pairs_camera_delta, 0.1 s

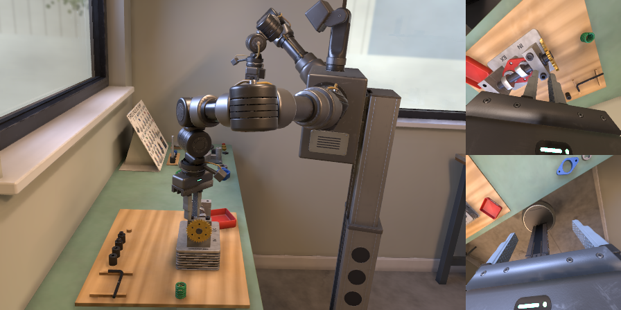R 76 -231 1614, -6 95 30, 22 -28 94, 110. L -113 162 1118, -6 95 30, -66 19 -73, 21. Base. Camera 1533, 6 -95 -30

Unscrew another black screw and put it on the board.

R: position x=+0 y=+0 z=+0 | L: position x=+0 y=+0 z=+0 rotation rx=-2.0 ry=+32.4 rz=+10.2 | base forward=+0 left=+0 turn_left=+0.0
